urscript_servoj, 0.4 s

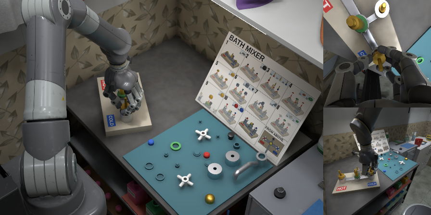R joints -55 46 -24 100 10 45 69, 518 319 97, 3 -5 -100, 48 -87 6, 31, tips 0 -23 174, 30 9 173, 0 32 179, -30 8 173. Torso joints 878. Base. Camera -219 -719 1343, 47 53 -71, 75 -66 0
servoj([-0.9520, 0.8061, -0.4121, 1.7505, 0.1788, 0.7831, 1.2124])
rq_move(203)
set_thumb([0.000, -0.023, 0.174])
set_index([0.030, 0.009, 0.173])
set_middle([0.000, 0.032, 0.179])
set_ring([-0.030, 0.008, 0.173])
set_torso([0.878])
set_base([0.000, 0.000, 0.0000])

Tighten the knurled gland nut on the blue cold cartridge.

servoj([-1.0110, 0.8479, -0.5116, 1.7196, 0.2759, 0.8605, 1.5150])
rq_move(227)
set_thumb([0.000, 0.002, 0.163])
set_index([0.030, 0.007, 0.173])
set_middle([0.000, 0.003, 0.170])
set_ring([-0.030, 0.007, 0.173])
